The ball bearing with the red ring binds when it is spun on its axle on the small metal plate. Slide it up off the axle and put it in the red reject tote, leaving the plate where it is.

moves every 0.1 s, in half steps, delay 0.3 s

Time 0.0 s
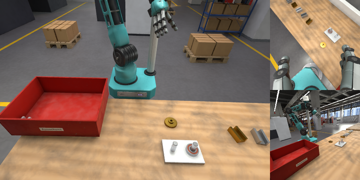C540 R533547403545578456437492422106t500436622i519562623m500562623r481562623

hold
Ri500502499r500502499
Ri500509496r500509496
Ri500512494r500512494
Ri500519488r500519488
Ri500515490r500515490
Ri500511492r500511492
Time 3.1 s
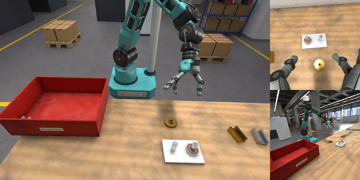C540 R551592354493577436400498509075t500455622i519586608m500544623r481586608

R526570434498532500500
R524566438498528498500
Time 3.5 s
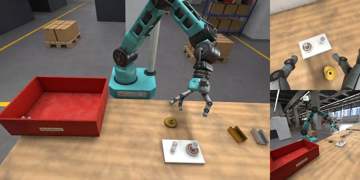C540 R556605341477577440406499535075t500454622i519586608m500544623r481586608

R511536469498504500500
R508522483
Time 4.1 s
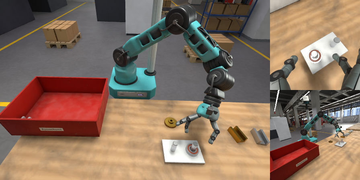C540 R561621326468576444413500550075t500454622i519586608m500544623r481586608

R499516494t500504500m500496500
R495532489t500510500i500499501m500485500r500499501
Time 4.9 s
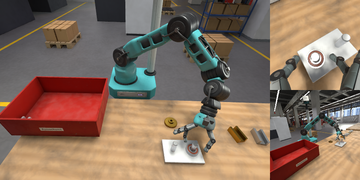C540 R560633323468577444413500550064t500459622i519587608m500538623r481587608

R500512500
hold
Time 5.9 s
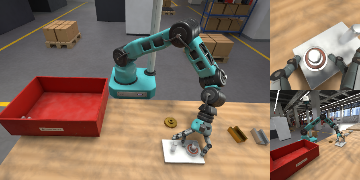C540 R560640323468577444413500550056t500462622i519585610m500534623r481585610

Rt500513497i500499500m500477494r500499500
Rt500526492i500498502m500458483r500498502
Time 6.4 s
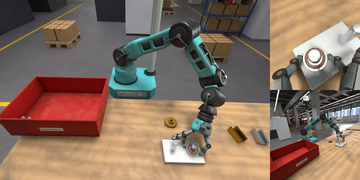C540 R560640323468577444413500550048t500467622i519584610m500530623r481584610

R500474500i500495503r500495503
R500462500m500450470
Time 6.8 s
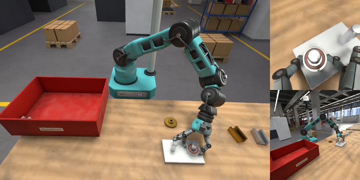C540 R560639323468577444413500550044t500469621i519579615m500528623r481579615

R500450500
R500456500i500494503r500494503
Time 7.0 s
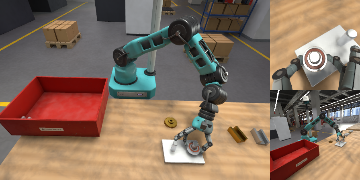C540 R560635323468577444413500550044t500469621i519575617m500528623r481575617

R500466500
R502480500
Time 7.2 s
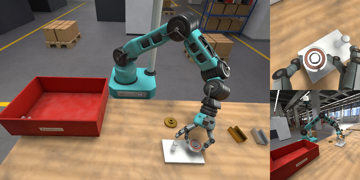C540 R560629323468577444413500550044t500469621i519574617m500528623r481574617

Ri500496502r500496502
hold
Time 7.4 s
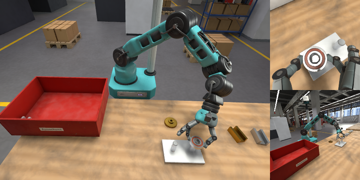C540 R560624323468577444413500550044t500469621i519571620m500528623r481571620

hold
R482494504
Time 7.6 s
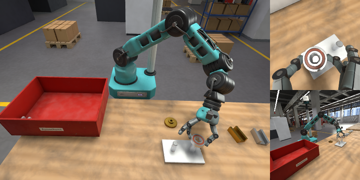C540 R560622323468577444413500550044t500469621i519568620m500528623r481568620

R461488510
R438482516
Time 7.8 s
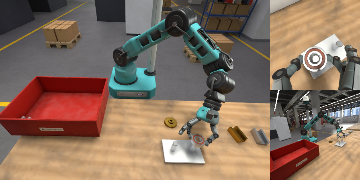C540 R560622323468577444413500550044t500469621i519566622m500528623r481566622

R420478520500498500500
R407472525
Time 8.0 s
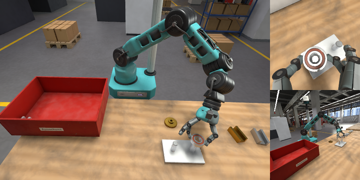C540 R558622324468577444413500550044t500469621i519565622m500528623r481565622

R401470527
R399472527
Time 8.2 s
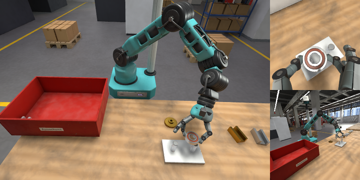C540 R552620325468577444413500550044t500469621i519565622m500528623r481565622

R399472527502498502500
R399472527
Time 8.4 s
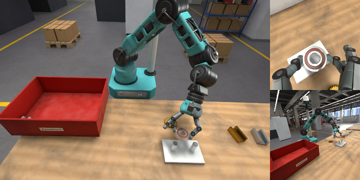C540 R542617328468576444413500549044t500469621i519565622m500528623r481565622

R401474527
R397476526502498502500
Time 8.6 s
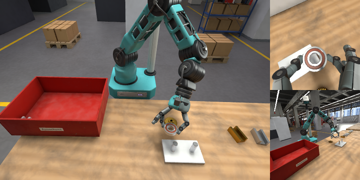C540 R531614331469576444413500549044t500469621i519565622m500528623r481565622

R397480526
R397482526
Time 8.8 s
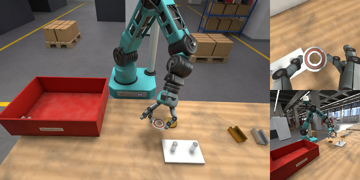C540 R519611335469577444412499548044t500469621i519565622m500528623r481565622

R397486526500498502500
R397490528
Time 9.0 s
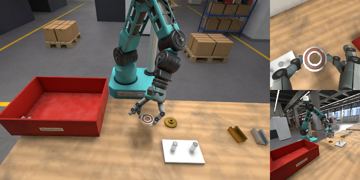C540 R508608338469577444412498547044t500469621i519565622m500528623r481565622

R397492528
R397494526502498502500
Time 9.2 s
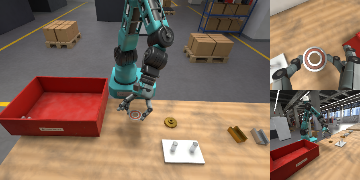C540 R496606341469577444412498547044t500469621i519565622m500528623r481565622

R397496526
R395498526
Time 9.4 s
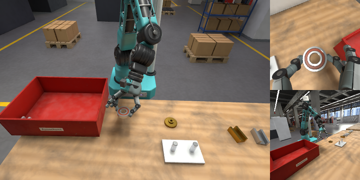C540 R485605344469576444411497546044t500469621i519565622m500528623r481565622

R395500528500498502500
R397506528
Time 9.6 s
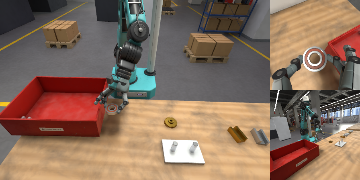C540 R473605348469577444411497545044t500469621i519565622m500528623r481565622

R395514526
R399526525
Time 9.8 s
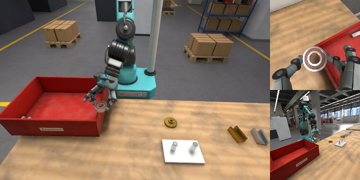C540 R462605351468577444411496545044t500469621i519565622m500528623r481565622

R405540525502498502500
R421562523
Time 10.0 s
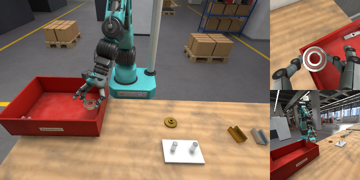C540 R450605354468576444410496544044t500469621i519565622m500528623r481565622

R438580518
R457588512
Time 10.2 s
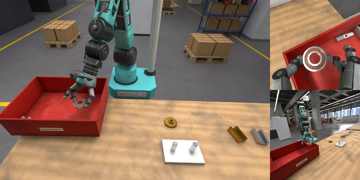C540 R439608357468576444410496544044t500469621i519565622m500528623r481565622

R469588509
R481576506
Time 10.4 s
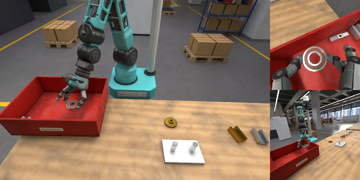C540 R430615360468577444410495543044t500469621i519565622m500528623r481565622

R487562505
R496544502
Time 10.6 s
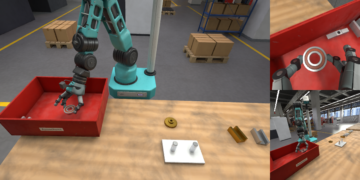C540 R425625361468577444410494543044t500469621i519565622m500528623r481565622

R500532502
R500524500
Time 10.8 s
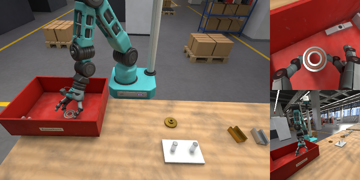C540 R422634362468577444410494543044t500469621i519565622m500528623r481565622

R500516500
R500510500
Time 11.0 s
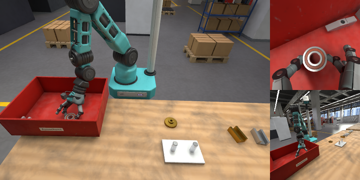C540 R422639362468577444410494543044t500469621i519565622m500528623r481565622

hold
hold
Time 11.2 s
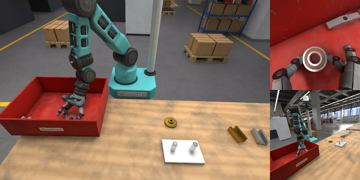C540 R422642362468576444410494543044t500469621i519565622m500528623r481566622

hold
R500506500498500496500t500520495m500470490r500499500
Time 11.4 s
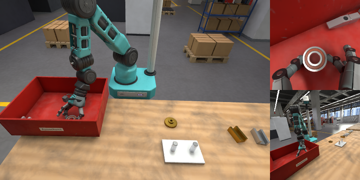C540 R422642362467576444410493543044t500469621i519565622m500528623r481567621

R500504498500500498500t500499500m500499500r500501500
Rm500500501r500500501
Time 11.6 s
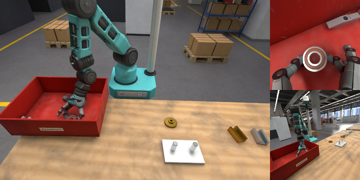C540 R422642362467576445410492543044t500469621i519565622m500528623r481567621

R500502500498498498500t500499500m500499500r500500501
R500500500t500499500m500499499r500500499
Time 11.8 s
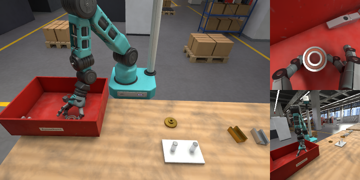C540 R422642362466576445410492543045t500469621i519565622m500529623r481567621

R500496500t500499500m500499499r500497501
R500480500t500495500i500501499m500503499r500499500
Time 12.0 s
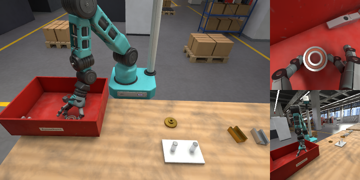C540 R422642362467577445410492543048t500468621i519565622m500532624r481568621

R500458500t500491500i500511494m500508500r500510494
R502432502t500488500i500512494m500511500r500512493
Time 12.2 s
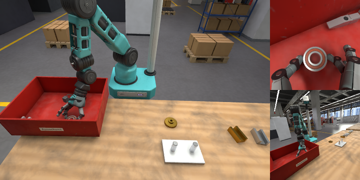C540 R422642362467576445410492542049t500467621i519565622m500531623r481567621

R504412504t500488500i500512493m500512500r500511493
R509400513t500488500i500511492m500512500r500511492
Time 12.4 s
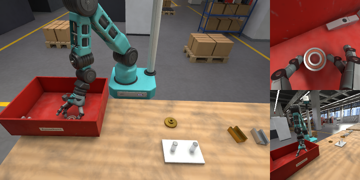C540 R422639362467576444410492542052t500466621i519565622m500532623r481566622

R512398523t500489500m500511500r500509493
R515406530i500507494m500507500
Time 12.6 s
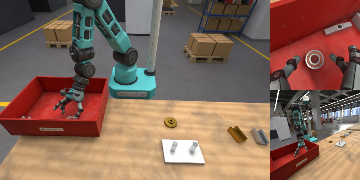C540 R422631362467576444410492542065t500459621i519575617m500539623r481575617

R517420530t500496500i500505496r500504497
R515440528
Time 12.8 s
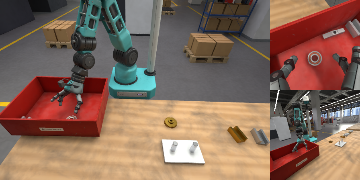C540 R423619364467576444410492542079t500453621i519580613m500546623r481580613

R512456521r500501499
R507478511
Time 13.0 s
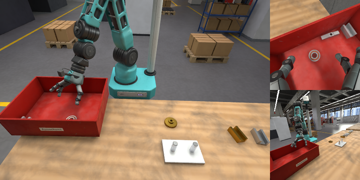C540 R425609368467576444410492543087t500448621i519584610m500551623r481584610

R502494502
hold
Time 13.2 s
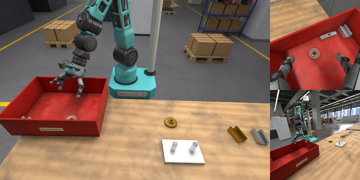C540 R427603371467576444410492543088t500448622i519587608m500551623r481586609

hold
hold
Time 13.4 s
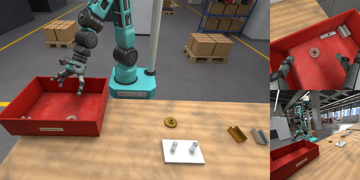C540 R427602371467576444410492543089t500448621i519587608m500551623r481586609

hold
hold
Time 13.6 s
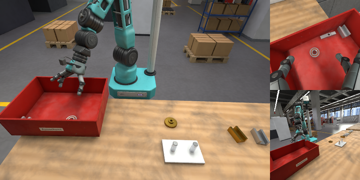C540 R427602371467576444410492543089t500447621i519586608m500551623r481586608

hold
hold
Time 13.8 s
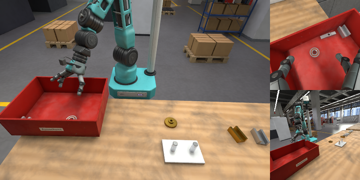C540 R427602371467576444410492543089t500447621i519586608m500551623r481586608

hold
hold
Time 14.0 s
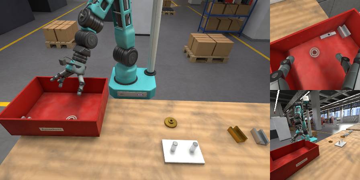C540 R427602371467576444410492543089t500447621i519586608m500551623r481586608

done
